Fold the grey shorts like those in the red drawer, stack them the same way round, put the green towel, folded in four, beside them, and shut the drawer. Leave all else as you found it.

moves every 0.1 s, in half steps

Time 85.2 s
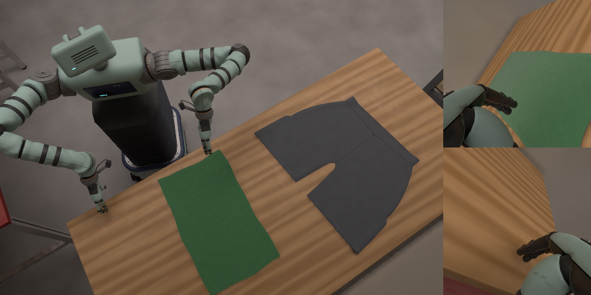C565 R373803331500600500518500402080t513490603i518589604m503590605e307717363 L477768379500600500482500598081t513510603i518411604m503410605e509746464

R499498501 L497496503
B497502503
B490508511
B480516521
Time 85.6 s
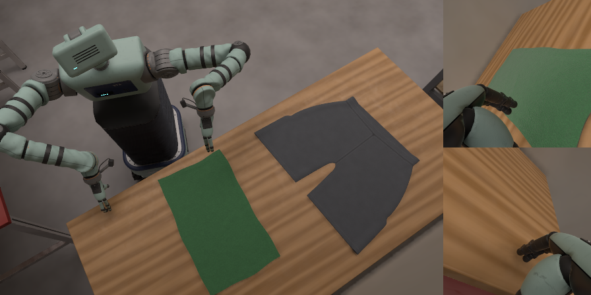C565 R377804333500600501520501402080t513490603i518589604m503590605e310717364 L480768384501600501480499598081t513510603i518411604m503410605e511746468

B471523530
B463529538
B457533545
R500496503 B453536550
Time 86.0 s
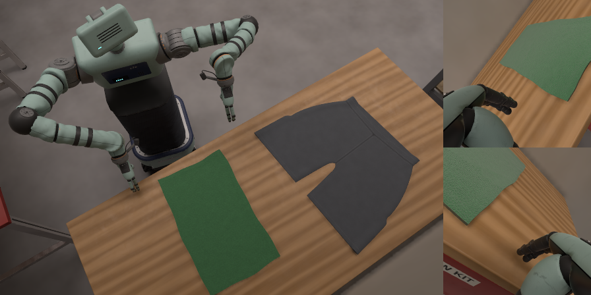C565 R405803356500600500532500405080t513490603i518589604m503590605e331717376 L501768420500600500468500595081t513510603i518411604m503410605e519747502

B450537552
B450536551
B454535548
B458532544
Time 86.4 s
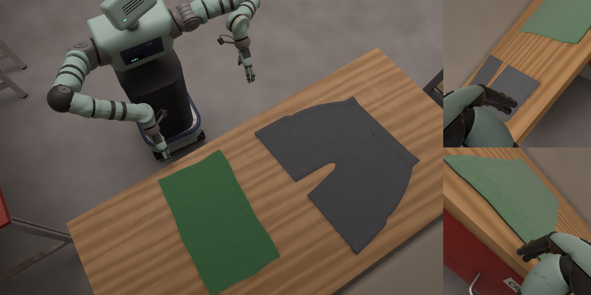C565 R433803387500600500546500411080t513490603i518589604m503590605e357717396 L518768465500600500454500589081t513510603i518411604m503410605e523746549

B465527537
B474521528
B483513518
B492506508
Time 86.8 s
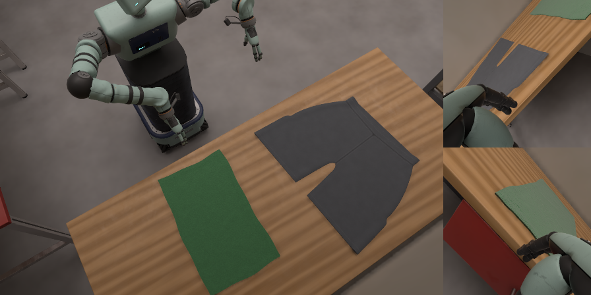C565 R445803404500600500553500415080t513490603i518589604m503590605e371718408 L524768488500600500447500585081t513510603i518411604m503410605e523745576

hold
hold
hold
hold
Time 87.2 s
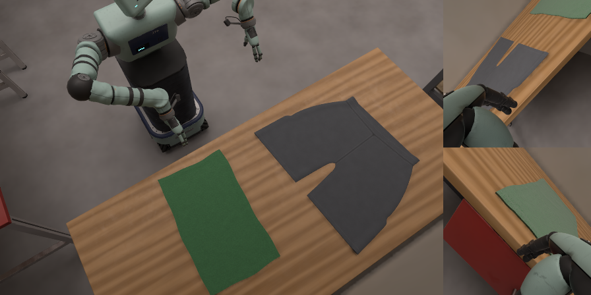C565 R445803403500600500553500415080t513490603i518589604m503590605e372717409 L524769487500600500447500585081t513510603i518411604m503410605e523746577

hold
hold
hold
hold
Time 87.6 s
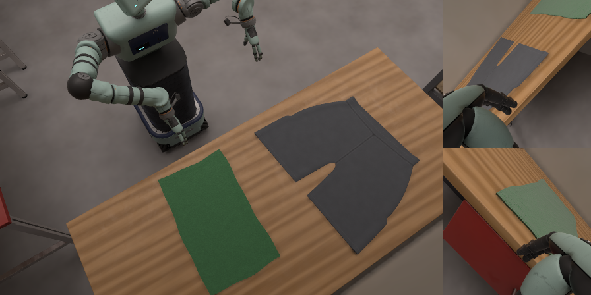C565 R445803403500600500553500415080t513490603i518589604m503590605e372717409 L524768487500600500447500585081t513510603i518411604m503410605e523746577

hold
hold
R499500504503502497500
R502508513511504494500
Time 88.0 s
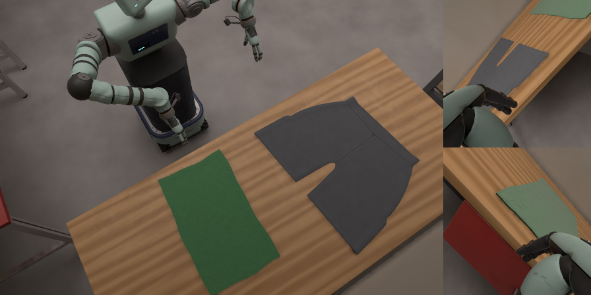C565 R445804404501600502552501415080t513490603i518589604m503590605e372718409 L524768487500600500447500585081t513510603i518411604m503410605e523746577

R506516525521510490500e500520492
R510526538531518483500e501526490
R513532552545526477500e497540486
R518532565558532473500e490554482
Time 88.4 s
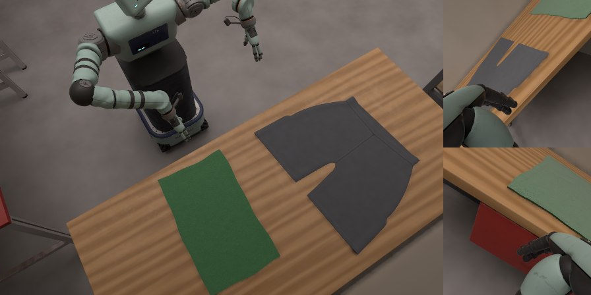C565 R449810415517594529539520410080t513490603i518589604m503590605e371723406 L524768487500600500447500585081t513510603i518411604m503410605e523746577

R522530572568542471500e486562480
R525526578582552471500e483572480
R526516576593560471500e473580482
R527504569603568472500e467586485
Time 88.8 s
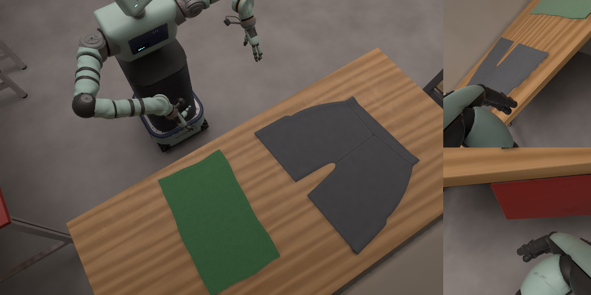C565 R457814432555555563513569429080t513490603i518589604m503590605e367738402 L524768487500600500447500585081t513510603i518411604m503410605e523746577

R526490559613576476500e462590490
R522480541624580482500e455594498
R517474517631584486500e449594503
R510474493637584489500e444594512
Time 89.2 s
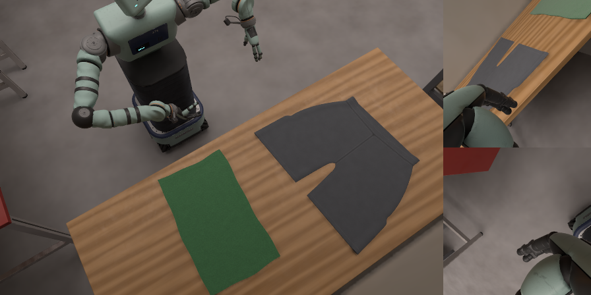C565 R463808438593493535502599514080t513490603i518589604m503590605e358758402 L524769487500600500447500585081t513510603i518411604m503410605e523746577

R500478469644584490500e439592519
R485482446647580487500e434586527
R468494432647576485500e431582533
R453504417646574480500e430572540
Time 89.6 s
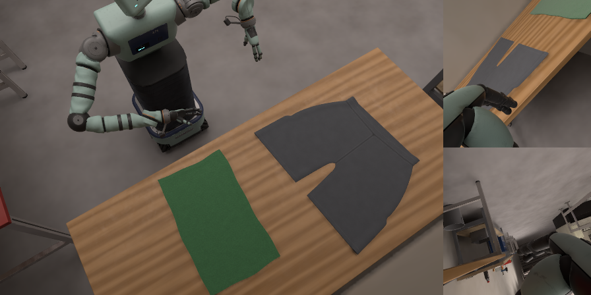C565 R459806422591489459542533584080t513490603i518589604m503590605e343776407 L524768487500600500447500585081t513510603i518411604m503410605e523746577

R438514409638570473500e430564546
R423524407628566466500e431558550
R410532412618562462500e431550553
R400536416606560458500e437540553
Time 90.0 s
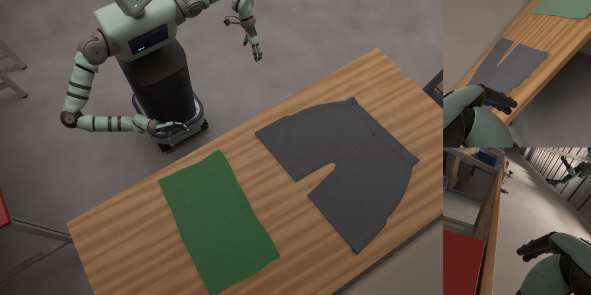C565 R441813401563529428573448543080t513490603i518589604m503590605e328788417 L524768487500600500447500585081t513510603i518411604m503410605e523746577

R396536423592558455500e442532553
R395536436575554456500e448526550
R398534447560550458500e455520546
R405530457549546461500e462514541
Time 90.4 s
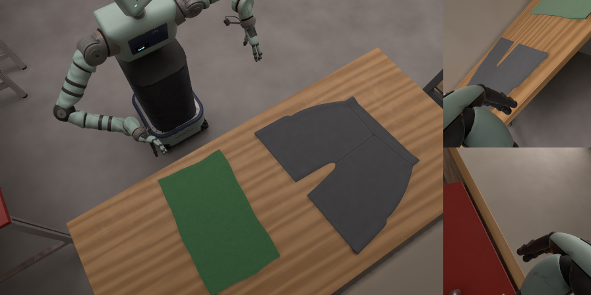C565 R418822387548552429555419479080t513490603i518589604m503590605e315792428 L524768487500600500447500585081t513510603i518411604m503410605e523746577

R415524467539540466500e471510536
R429518475527532473500e476508527
R446512483518524481500e483508520
R465508490511516489500e490506513
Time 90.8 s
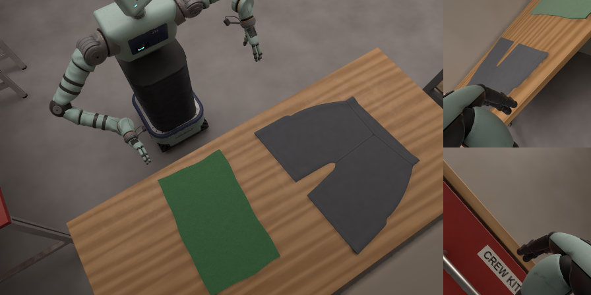C565 R404827382544557431533418453080t513490603i518589604m503590605e309793434 L524768487500600500447500585081t513510603i518411604m503410605e523746577

R482502496504508493500e499504507
hold
R499498501500502500500
hold
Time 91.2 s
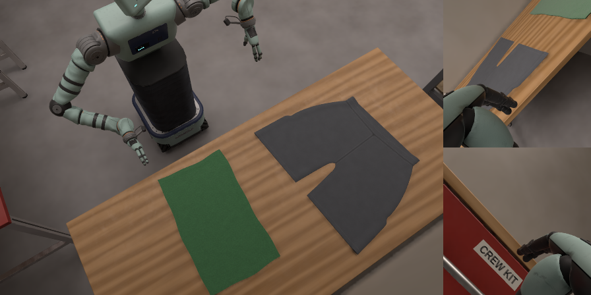C565 R403827382543557430530418451080t513490603i518589604m503590605e308794435 L524768487500600500447500585081t513510603i518411604m503410605e523746577

hold
hold
R499496501
R497494503
hold
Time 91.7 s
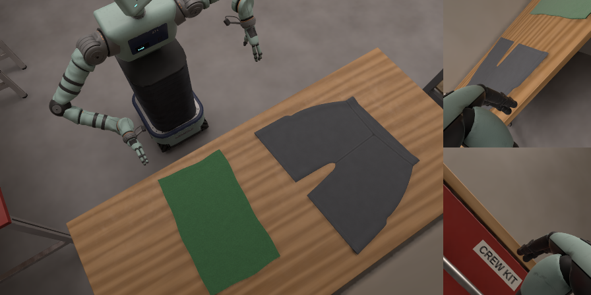C565 R403827382543557430530418451080t513490603i518589604m503590605e308794435 L524768487500600500447500585081t513510603i518411604m503410605e523746577

R499496501
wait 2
R501498499t500505501i500495501m500494500
R501502496t500511501i500489501m500489500
R504504493t500511501i500488501m500488500
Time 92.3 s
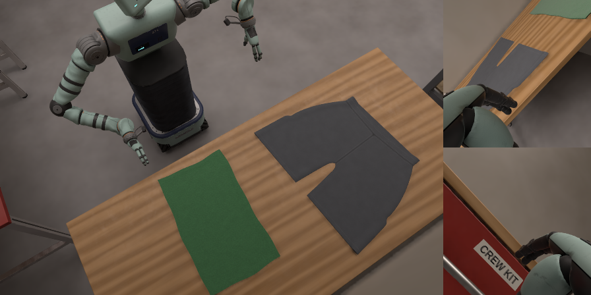C565 R403827381543557430530418451072t513497605i518581606m504582605e309794435 L524768487500600500447500585081t513510603i518411604m503410605e523746577

R506506489t500513500i500488500m500488500
R507510487t500512500i500489500m500488500
R508512486t500512500i500489500m500488500
R510512484t500504500i500498500m500499500
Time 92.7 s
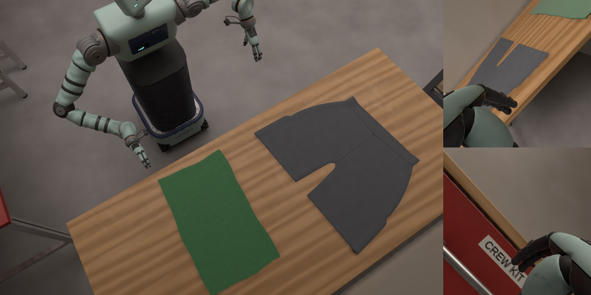C565 R405830378543557430530418451045t513510605i518568606m504568605e311796434 L524768487500600500447500585081t513510603i518411604m503410605e523746577

R508512483t501516498i500491499m500495499
R508512483t500503500i500496500m500496500
R508512486t500502500
R510510484t500506499i500495499m500497500
